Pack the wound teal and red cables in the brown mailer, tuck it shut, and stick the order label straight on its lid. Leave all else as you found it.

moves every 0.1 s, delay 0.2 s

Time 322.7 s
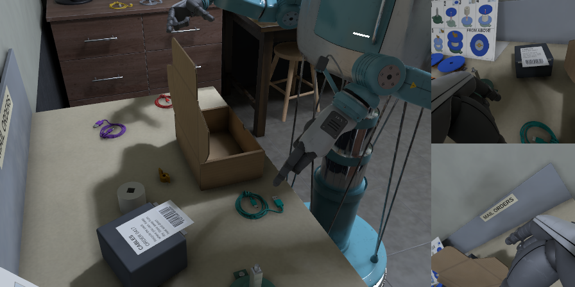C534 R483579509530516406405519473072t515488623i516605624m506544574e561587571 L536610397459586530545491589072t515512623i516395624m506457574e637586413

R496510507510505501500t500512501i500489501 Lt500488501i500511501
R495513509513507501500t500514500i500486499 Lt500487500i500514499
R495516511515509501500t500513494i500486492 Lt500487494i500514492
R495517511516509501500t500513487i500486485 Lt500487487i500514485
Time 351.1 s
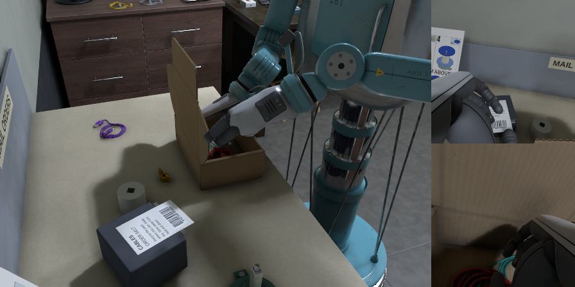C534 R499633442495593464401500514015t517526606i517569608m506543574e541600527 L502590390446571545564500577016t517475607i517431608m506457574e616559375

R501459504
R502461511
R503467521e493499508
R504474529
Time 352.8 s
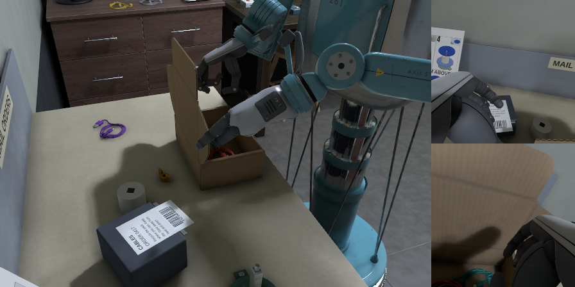C534 R501605456495593465401500514015t517526606i517569608m506543574e537599532 L502590390446571545564500577051t518496624i514404625m506457574e616559375

Lt497505499
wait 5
Rt501497504i499504505
Rt501488513i498515514
Rt501475517i498528516
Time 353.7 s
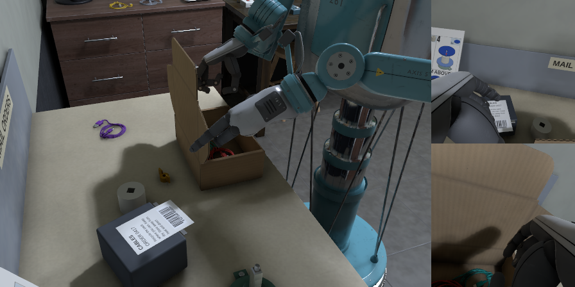C534 R501605456495593465401500514015t517526606i517569608m506543574e537599532 L502590390446571545564500577072t515513623i515394624m506457574e616559375

Rt499468513i499531510
Rt498473504
Ri501509499
Rt498494498
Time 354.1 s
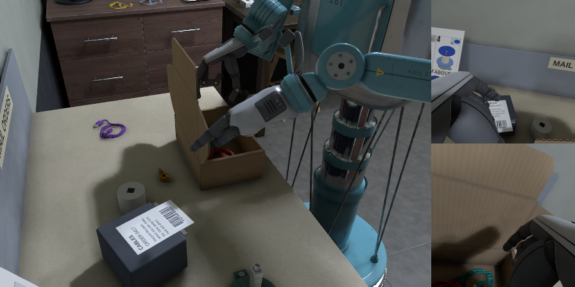C534 R501605456495593465401500514052t518503624i515596625m506543574e537599532 L502590390446571545564500577072t515513623i515394624m506457574e616559375

Rt499498500
hold
hold
hold
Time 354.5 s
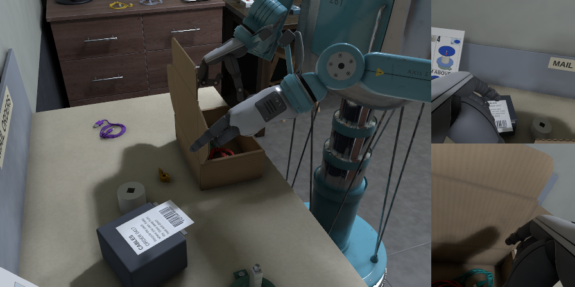C534 R501605456495593465401500514071t515488623i515605624m506543574e537599532 L502590390446571545564500577072t515513623i515394624m506457574e616559375

hold
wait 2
R498498507499500500500t500506501i500498500 Lt501493502i500506502
R495496516498500500500t500511501i500493501 Lt501487502i500513502
R492495528497500500500t500515501i500489501 Lt500484501i499517501
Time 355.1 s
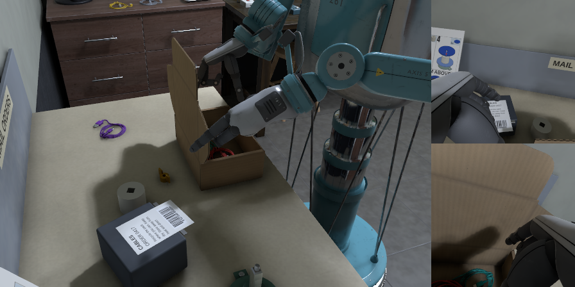C534 R501605456495593464401500514071t515488623i515605624m506543574e537599532 L502590390446571545564500577072t515513623i515394624m506457574e616559375

R488493537497500500500t500513500i500486501e496500536 Lt500488500i500512500
R485491542496501501500t500512500i500486500e496498543 Lt500490500i500510500
R483490543495501501500t500513500i500487500e499496546 Lt500489500i500511500
R478489540492501501500t500515500i500487500e502493547 Lt500486500i500512500
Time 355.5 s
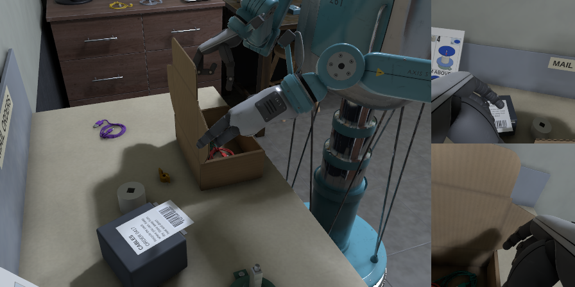C534 R497603469495592461401500514048t516504624i516591625m506543574e537600542 L502590390446571545564500577047t515496624i515412625m506457574e616559375

R471489534489501502500t500514500i500487500e503491545 Lt500489500i500511500
R465488526486501503500t500510500i500488500 Lt500490500i500511500
R460487520485501503500t500498500i500499500 Lt500491500i500505500
R459486513486502502500t500502499i500496499m500500499 Lt500500499
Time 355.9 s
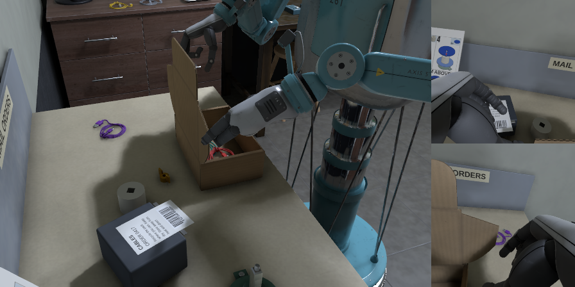C534 R488598483492587451401500516027t515518624i516577625m506543574e537597561 L502589390446571545564500577029t515484625i515424626m506457574e616559375

R462485507487502502500t500501500i500496500m500500501 Lt500497499i500506499m500500499
R470488502490501502500t500504500i500496500 Lt500499500i500503500m499500500
R480492500494501502500t500503500i500497500 Lt500499500
R490496500m500501500 Lt500494499i500505499m500500499
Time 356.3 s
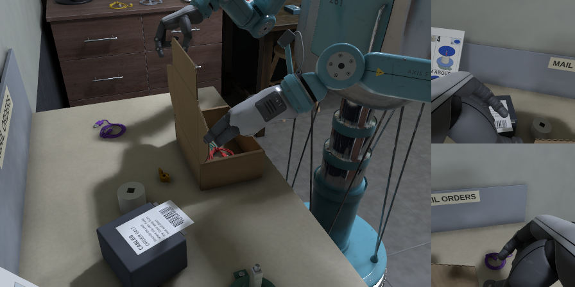C534 R472592488489575434402501517020t515522624i516571625m506543573e536594569 L502590390446571545564500577020t515479624i515430625m507457574e616559375

R497498500499500500500t500506499i500494499m500501498 Lt500501500i499500500m500500501
Rt499500500i499501500m500501500 Lt500497500i500503499m501500500
Rt500503500i500497500m500500499 Lt500500501i500497501m500500501
R501501499t500497501i500503501m500500501 L500500501i500498500
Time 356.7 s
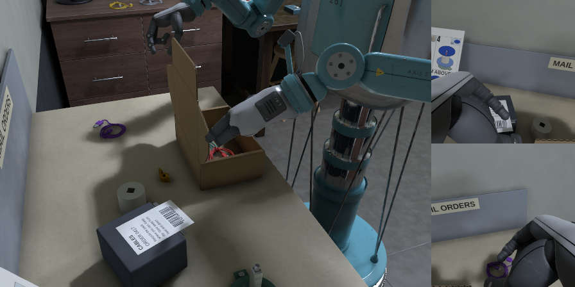C534 R466589488488570430402500518014t516526624i516567625m506544573e534593569 L502590390446571545564500577015t515475624i515434625m506457574e616559375

R503504494t500502500i500497500 L497503506
R505507487t500499500i500501500 L494506513
R508510479 L491510522
R509512475500501501500 L490512527
R509511476i499501500e504507482 L490511526500501500500
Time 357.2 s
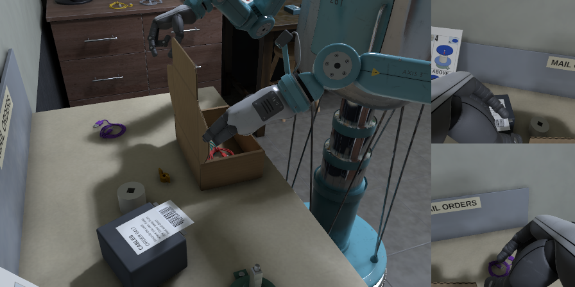C534 R468591486488570430402500518014t515526624i516567625m506544574e535594567 L501591393446571545564500576015t515475625i515432625m506457574e614560376

R508508480i499500500 L492509521
R506506486 L495506515
R504504491 L497503509
L499501505
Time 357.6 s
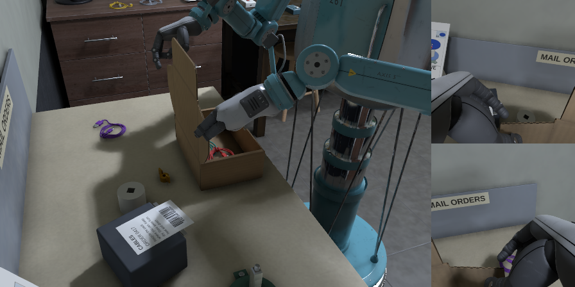C534 R471595476486570430402499518016t515525624i515568625m506544574e537597560 L497595403447571546565500576015t515475625i515432625m506457574e609565380

R500500499
hold
hold
Rt500502500i500498500 Lt500497500i500502500
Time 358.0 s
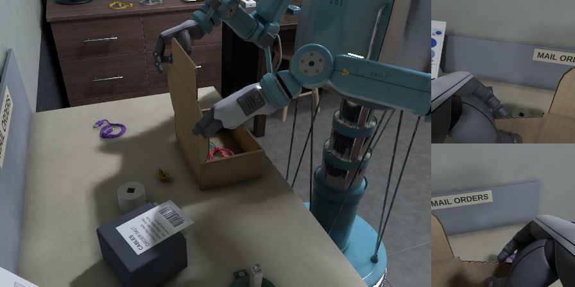C534 R472596474487570430402500518015t515525624i515568625m506544574e537598558 L496596406447571546565500576015t515475625i515432625m506457574e608567381

Rt500504500i500496500 Lt500494500i500504500
Ri500496500
Rt500504500i500496500 Lt500495500i500504500
Rt500503500i500496500 Lt500495500i500504500
Rt499503500i500496500 Lt500495500i500504500
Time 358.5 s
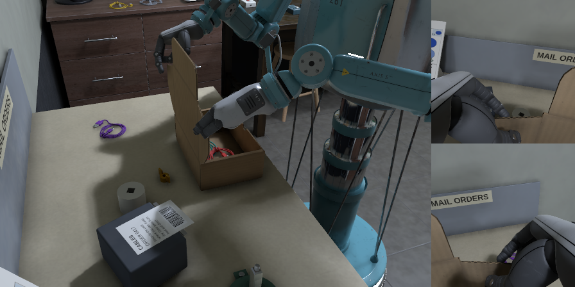C534 R472596474487570430402499518010t515529624i515565625m506544574e537598558 L496596406447571546565500576009t515469625i515435625m506457574e608567381

Rt499503500i500495500 Lt499495500i500504500
Rt500503500i501495500 Lt499495500i500505500
Rt500503500i500495500 Lt500495500
Rt500503500i500495500 Lt500495500i500505500
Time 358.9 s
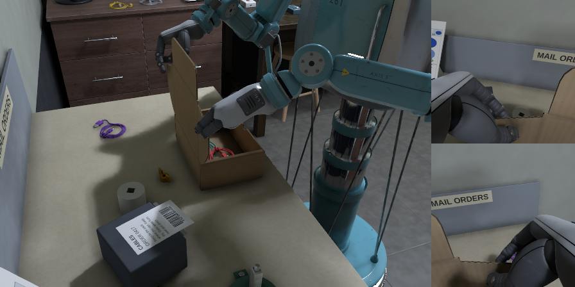C534 R472596474487570430402499518004t515532624i516560625m506544574e537598558 L496596406447571546565500576001t515464625i515439625m506457574e608567381

Rt500503500i500495500 Lt500495499i500505500
Rt500504500i501495500 Lt500499499i501505500
Rt500504500i501495499 Lt501495498i501504498
Rt500499500i500498499 Lt501491497i501507497m500500497
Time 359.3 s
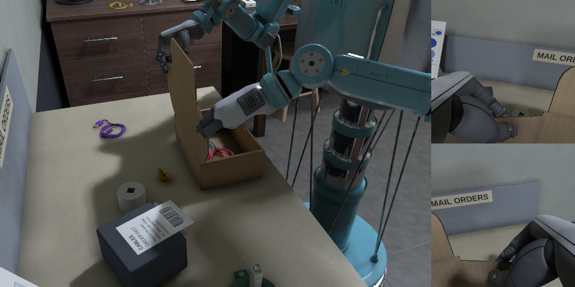C534 R472596474487570430402499518000t515536624i516555626m506544574e537598558 L496596406447571546565500576000t515460625i516443626m506457574e608567381

Rt501504499i501495498m500500499 Lt501488496i501507496
Rt501508497i501492497m500500497 Lt501489497m500500497
Rt501510497 Li501508497m500500497
R501501500500501500500i501492497m500500497 L500501499500498501500t502491497m500500497
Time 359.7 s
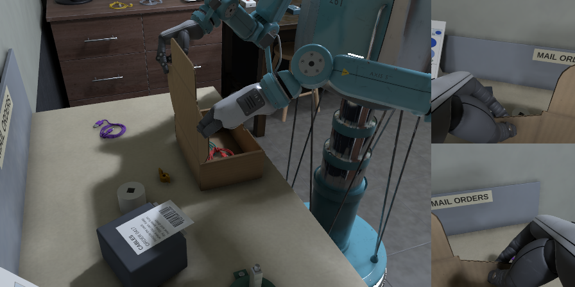C534 R472596474487570430402500518000t515536624i517552625m506544574e537598558 L496596406447571546565500576000t515459624i516445625m506457572e608567381

R502501500501503499500m500500497 L501501500500496501500m500500497
R503501501501507499500m500500497 L503502501500493500500
R504501501500510500500m500500497 L504502502500490500500m500500497
R506502500500513500500 L505502504500487500500e498511508
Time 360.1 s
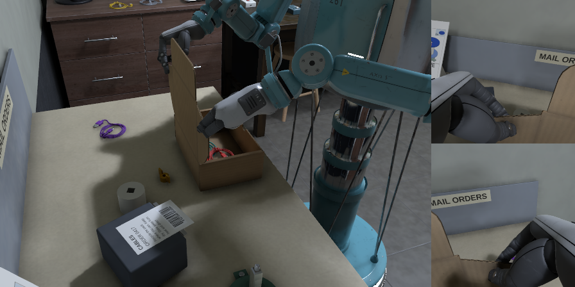C534 R472596474486571431402500520000t515537624i517552625m506544570e538598557 L496596406445571545563500578000t515458624i516444625m506456569e608568382

R507502500500515500500m500500497 L506502504500485500500e496511510
R508501499500516500500 L506502505500484500500m500500497e494513512
R508501499500516500500m500500497e508504482 L506502506500484500500e492514514
R509501498500516500500e500501487 L506502508501484501500e491513515
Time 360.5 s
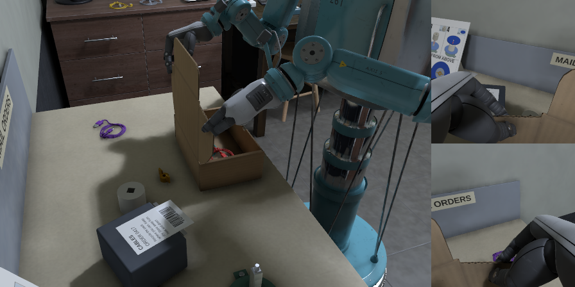C534 R474596474472571435408500540000t515537624i517552625m506544566e543601550 L498596407437570533546500589000t514459624i516444625m506456566e607572385

R510501496499515500500m500501498e497499489 L506501509501485501500m500499498
R512501494498513501500e497499490 L506501511501487501500
R513501493498510501500e495499492 L505501514500490502500
R513501491498507501500t504506498m500500499e495499493 L505501517500493503500t504494498
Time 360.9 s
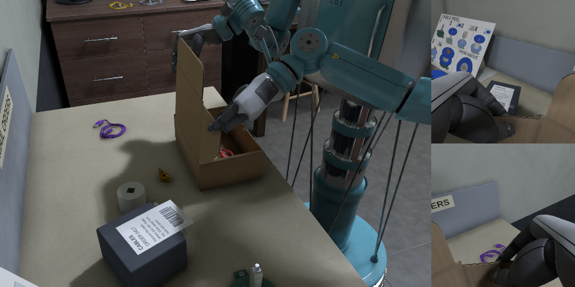C534 R478597474458570442419500559000t513539624i516553625m506545564e545602544 L501597409430569518526500597000t514457624i516443625m506456563e604577390

R513501489498504502500e499500492 L504501519501495503500
R513501488498502502500e504501491 L502501519501497502500
R512502488498501501500e507501492 L502502518501499502500
R512503489498501501500e508501494 L502503517501500503500
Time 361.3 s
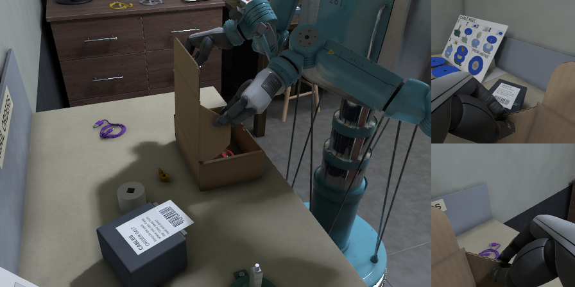C534 R482597472451568445425500566000t515540623i516553626m506545563e544602541 L503597413427567511516500599000t515456623i516442626m506455563e602581396

R513505490498500501500 L504505516
R514508495498499501500 L508508514500501502500
R516510499498499501500 L512510513501501502500t499494498
R517513502498499502500t499507498 L515513511501501503500
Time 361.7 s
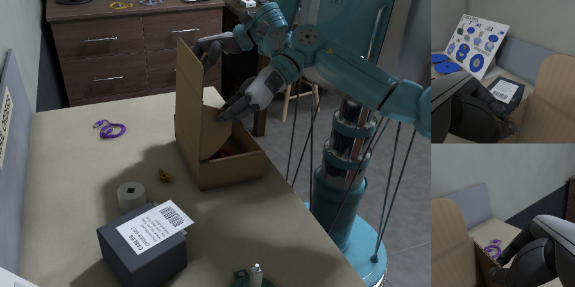C534 R488598468448565444427500568000t517538624i516553625m506545563e547603539 L505598420424564510513500599000t517458624i516443625m506455563e602584399

R517516503497499503500 L515516510501502504500
R516518503496499504500 L515519509501502505500
R515519503495499504500 L514520509502501507500
R513520503494499505500e509499523 L513521507502501508500
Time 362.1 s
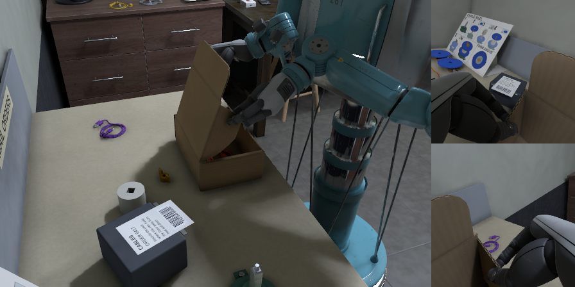C534 R494602469446561442427500568000t517537624i516553625m506545563e553603544 L510601422421561510513501599000t517459624i516443625m506455563e608587400

R512521504493499506500 L511522506502501509500
R510522503493499506500e513498520 L510522505502501509500t499492497e518505501
R509521503493498506500e513498517 L509522505502502509500e517504502
R507520503493498505500e508497515 L507521503502502508500e519506506
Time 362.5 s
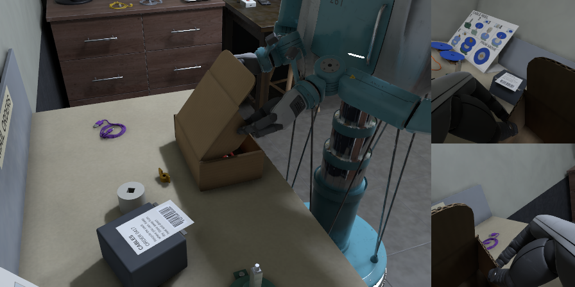C534 R500610472441550437427500568000t516537624i516553625m506545563e558603553 L516610425413549511513501599000t517459624i516443625m506455563e618591402

R506520503494498504500e502497513 L506520503502502507500e520509511
R505518503495497503500 L505517502501503505500e517507510
R503515503497497502500 L504515501501504503500e514505507
R502511502498497501500 L502512501501503502500e510503505
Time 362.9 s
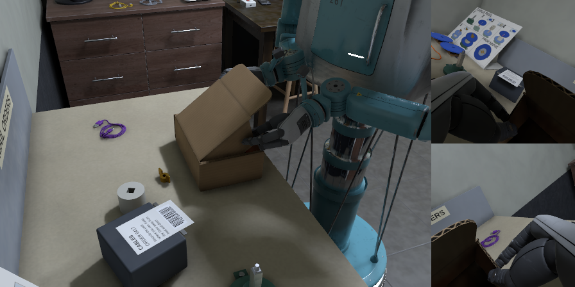C534 R502617473438539432426500567000t515537624i516553625m506545563e561602559 L519617425409538513514501599000t516459624i516443625m506455563e625593404

R501508501499498501500 L501508501501502501500e507503505
L501505502
hold
hold
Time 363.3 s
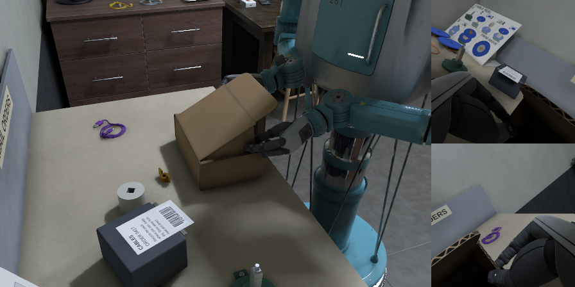C534 R503621474439536429424500565000t515536624i516553625m506545563e561601562 L520621425408536516517500599000t515460624i516443625m506455562e629595407

Rt501507498i501494498 Lt500493498i501508497
Rt500502499i500498499 Lt500498499i500503499
Rt500499500i500501500 Lt500501500i500499500
Rt500499500i500501500 Lt500501500i500499500
Rt500498500i500502500 Lt500502500i500498500
Rt500498500i500502500 L499500500t500503500i500498500
Rt500494500i499508500m500500502 Lt500507500i499495500m500500502
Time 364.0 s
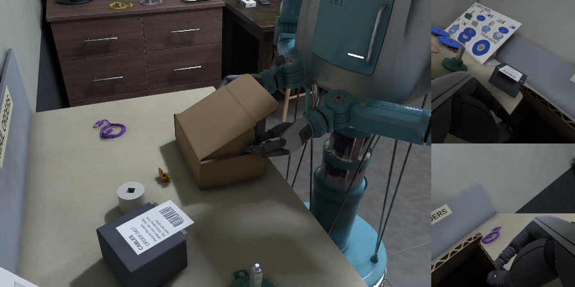C534 R503621474440536429424500565000t515534625i516554625m506545563e561601562 L520621426408536516518500598000t515461624i516441626m506455562e630595407

Rt500493500i498513500m500500504 Lt500510500i499491500
Rt500496500m500499504 Li499491499m500501507
Ri499505500m500499507 Li500496500m500501504
Li500501500m500501507
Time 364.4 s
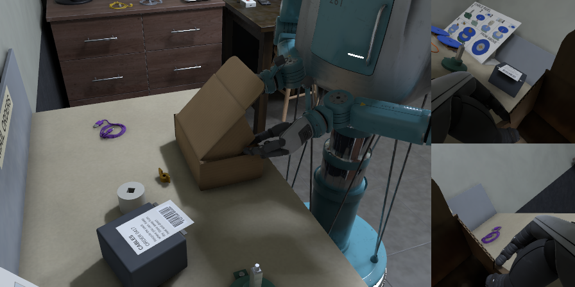C534 R503621474440536429424500565011t515528625i515564625m506545566e561601562 L520621426408536517518500598009t515469624i515434626m506455564e630595407

Rm500501504 Li500503500m500500505
Rm500500502 L501500500i500503500m500500505
R503498503i500499500m500500502 L504498500
R506496506m500500502 L508496499m500500502e511501502
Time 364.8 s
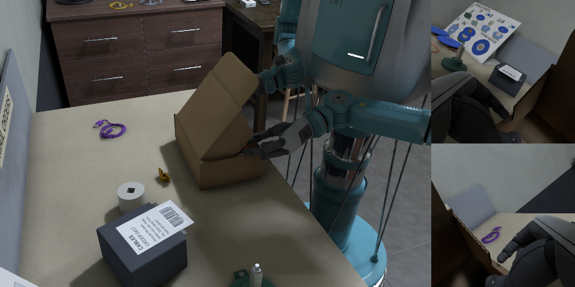C534 R503621474440536429424500565012t515528625i515567625m506544571e561601562 L520621426408536517518500598012t515472624i515433625m507457571e630595407

R509494511500499499500m500500502 L514493498499501501500e518501503
R510492516499499498500 L519490498498501501500
R506492523499497495500 L520484497494503501500
R498493527498494491500 L520479495491505502500
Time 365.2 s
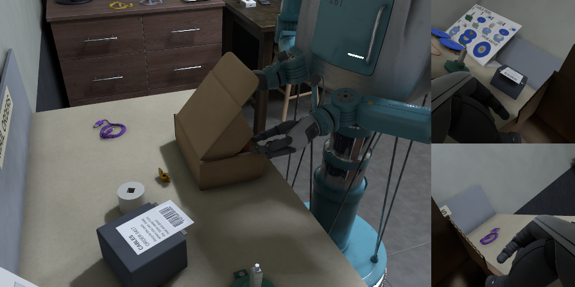C534 R506619477441537428423501564012t515528625i515566625m506544573e562601565 L525619425408535517519501598012t515472624i515434625m507457574e634596408

R490494526498491488500 L518476494487507503500
R485494521497490486500 L517473494485509503500
R482495513497489485500e474477530 L514471495484509503500
R480495507497489485500e478480522 L511468498484509504500
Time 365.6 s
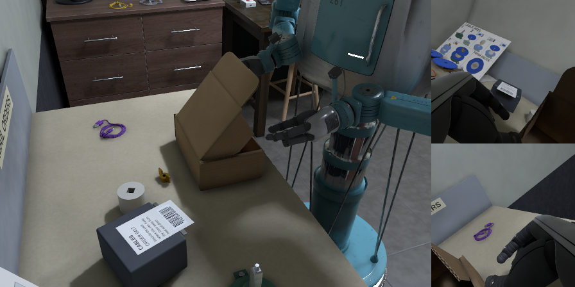C534 R505616487454542422418514556012t515528625i515566625m506543574e558594579 L533610423408536519526516595012t515472624i515434625m507457574e643591402

R479495503496489484500e475480518 L507465502484509504500
R479496502496489484500 L504462505484509504500
R478496502497489484500 L501461506484509503500e500483482
R478497502497488484500 L500462508484509503500e497483483
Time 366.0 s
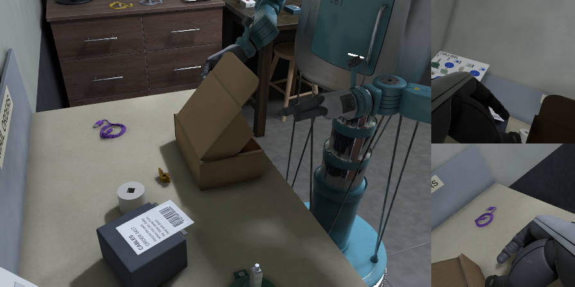C534 R497614490477545414416535541012t515528625i515566625m506543574e548585590 L537595423410536523537539584012t515472624i515434625m507457574e648583393

R478498500497488484500 L497466512484509504500e493488487
R477499498497489484500 L493471517484509504500
R475502494497489483500 L488475522484509504500
R474505491497489483500 L484479526484509503500
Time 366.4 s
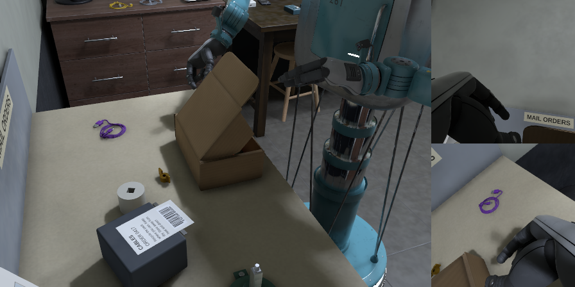C534 R490613490499544410419553527012t515528625i515566625m506543574e529570595 L537582426411538525544557570012t515472624i515434625m507457574e647577387

R473506488497489484500 L482482529484509503500
R472507487497489484500 L482484531484509503500e468503499
R472506485497489484500 L479490533485509503500e464504502
R474506483497488484500 L476497536487508503500e461508508
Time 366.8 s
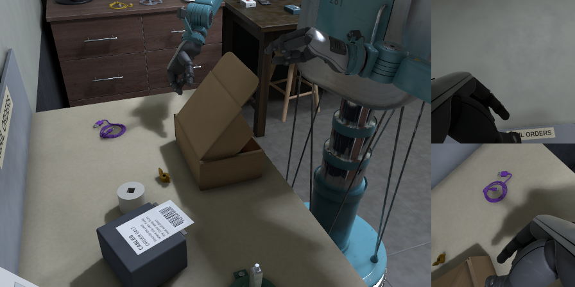C534 R478615486526536410433573510012t515528625i515566625m506543574e515561591 L530572439413540528549575545012t515472624i515434625m507457574e638578386

R479507480496488484500 L474503538488507503500e460510513
R484506475496489485500 L475506536490506502500
R495506468497490486500 L481506528492505501500
R504507463498491488500 L487504519495504501500
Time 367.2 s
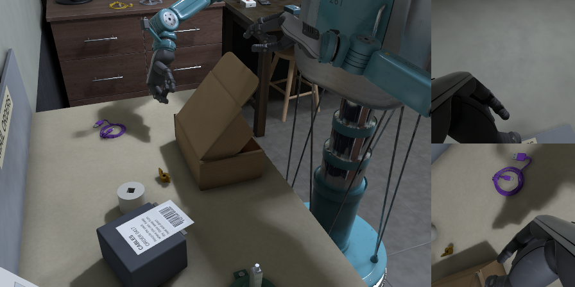C534 R469617478547523415451587496012t515528625i515566625m506543574e507567576 L520571454414542529549584524012t515472624i515434625m507457574e621581389

R508506468498494492500 L494502509
R507504478499497495500
R504502490500499497500
R501501497
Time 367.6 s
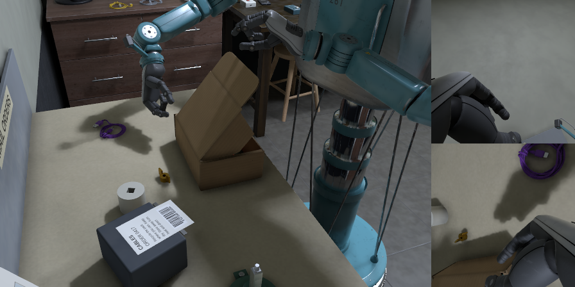C534 R471619465560512421466593488012t515528625i515566625m506543574e503573556 L515573461415543531549586517012t515472624i515434625m507457574e613584394

hold
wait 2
R500500500500500501500t500497500i500502500 L503503500499500502500t500503500i500497500
R501500500t500492500i500508500 L506507501498500504500
R503500499499500502500t500487500i500513500 L506512503498500505500
